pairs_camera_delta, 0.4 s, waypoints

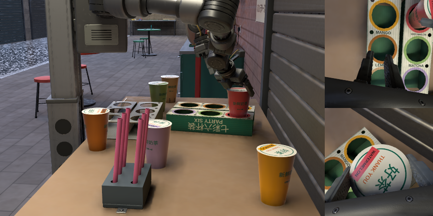R 302 -65 1537, 50 58 65, 71 16 -69, 93. L 215 -158 1685, 34 94 7, -42 22 -88, 20. Base. Camera 469, 0 -97 -24

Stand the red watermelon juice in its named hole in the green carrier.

R: position x=-1 y=+29 z=+7 rotation rx=+0.2 ry=+0.0 rz=-0.2 grip=-3 | L: position x=-1 y=+0 z=+0 | base forward=+0 left=+0 turn_left=+0.0
